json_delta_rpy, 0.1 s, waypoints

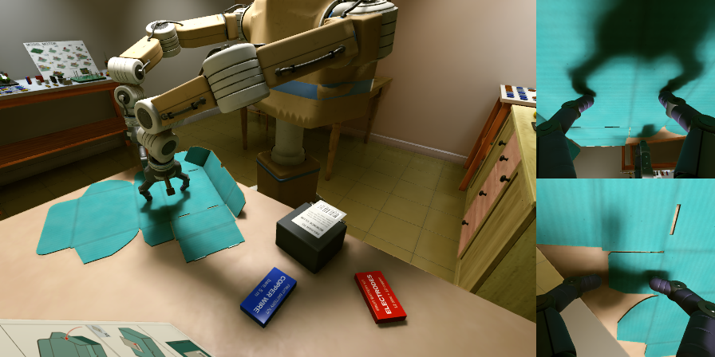R 478 -171 24, 8 12 -99, 1 99 12, 54, tips 0 -36 134, 0 35 135. L 441 3 18, 2 -44 -90, 100 3 0, 80, tips 0 49 146, 0 -47 145. Base. Camera 485 678 465, -43 -72 -54, -87 50 2

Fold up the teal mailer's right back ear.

{"right": {"position": {"x": 1.9, "y": 5.7, "z": -17.7}, "rotation": {"roll": 1.0, "pitch": 0.1, "yaw": -0.2}, "thumb": {"thumb_x": 0.0, "thumb_y": 0.1, "thumb_z": 0.0}, "index": {"index_x": 0.0, "index_y": -0.4, "index_z": -0.1}}, "left": {"position": {"x": -2.6, "y": 2.4, "z": -10.7}, "rotation": {"roll": 0.6, "pitch": 0.1, "yaw": 0.0}, "grip": 0.69, "thumb": {"thumb_x": 0.0, "thumb_y": 2.4, "thumb_z": -0.4}, "index": {"index_x": 0.0, "index_y": -3.4, "index_z": 1.2}}, "base": {"forward": 0.5, "left": 0.3, "turn_left": 0.0}}
